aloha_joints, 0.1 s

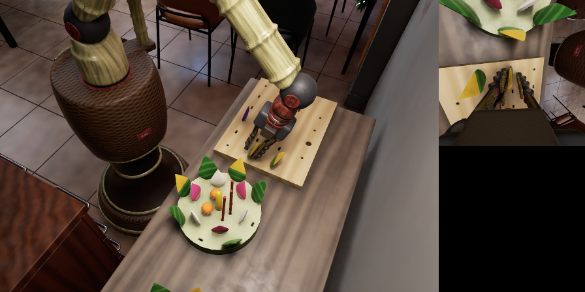R joints -18 35 16 83 -1 63 88, 579 177 889, -29 -11 -95, -89 -33 31, 23. Torso joints 198. Base. Camera 935 -266 1640, -46 39 -80, 66 75 -1
[-0.318, 0.619, 0.281, 1.447, -0.017, 1.100, 1.543, 0.17, 0.198, 0.000, 0.000, 0.000]

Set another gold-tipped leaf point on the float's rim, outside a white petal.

[-0.317, 0.622, 0.291, 1.455, -0.018, 1.076, 1.542, 0.17, 0.198, 0.000, 0.000, 0.000]
